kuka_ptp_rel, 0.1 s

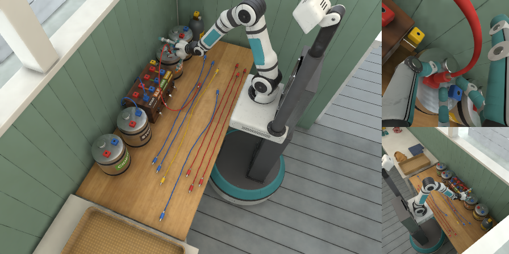R joints 14 20 130 -7 -30 96, 654 -137 231, 85 -16 -51, -20 -98 -3, 41, tips 0 -26 146, 100 -32 140, 16 22 147, -22 23 147, -112 -37 129. Torso joints 667. Base. Camera 66 958 1395, 20 -47 -86, -92 -38 0

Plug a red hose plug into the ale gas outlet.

PTP_REL {A1 -0.21, A2 -0.50, A3 -3.17, A4 -0.23, A5 9.08, A6 0.22}
GRIP(40.6)
